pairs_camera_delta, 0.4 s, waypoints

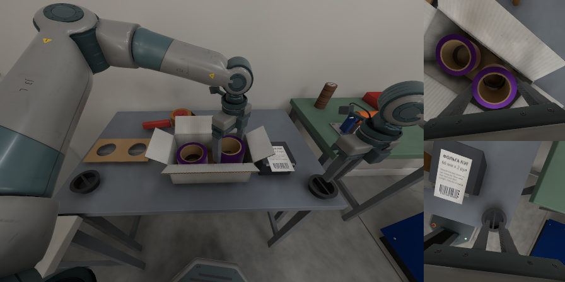R 380 111 481, 0 71 70, 98 -13 14, 26. L 60 30 544, 0 71 70, 69 -51 52, 112. Base. Camera 502, 0 -71 -70

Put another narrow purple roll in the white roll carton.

R: position x=+0 y=+0 z=+0 | L: position x=-1 y=+8 z=+8 grip=-3 | base forward=+0 left=+0 turn_left=+0.0
